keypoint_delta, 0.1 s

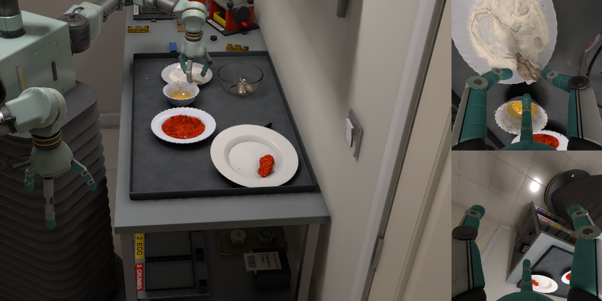R -348 879 1017, 0 100 0, -6 0 100, 142, tips 0 -82 147, 71 41 147, -71 41 147. L -84 1044 1907, -1 100 8, 96 -1 29, 56, tips 0 36 147, 31 -18 147, -31 -18 147. Base. Camera 1108, 2 59 81, 100 -3 0

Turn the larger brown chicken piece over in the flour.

R500500500501500500501500500t500499500 L516510479478491555500502497t500500500i500500500m500500500 B500500500
